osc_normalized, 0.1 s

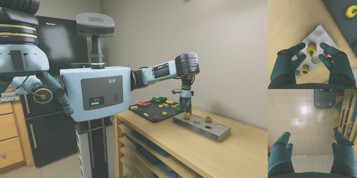R 382 -250 1219, 0 0 -100, 0 100 0, 112, tips 19 -66 131, 19 66 131, -19 66 131, -19 -66 131. L 153 544 979, 0 0 -100, -78 63 0, 36, tips 19 27 132, 19 -25 132, -19 -26 131, -19 26 131. Base. Camera 717 -216 1330, -82 52 -23, 54 84 -1

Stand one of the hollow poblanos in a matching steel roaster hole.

[0.001, -0.003, -0.001, 0.000, 0.000, 0.000, -1.00, 0.000, 0.000, 0.000, 0.000, 0.000, 0.000, 0.000, 0.000, 0.000, 0.000, 0.000, 0.000, -0.095, 0.023, 0.012, 0.009, 0.006, -0.021, -0.10, 0.000, 0.000, 0.000, 0.000, 0.000, 0.000, 0.000, 0.000, 0.000, 0.000, 0.000, 0.000, 0.000, 0.000, 0.000]
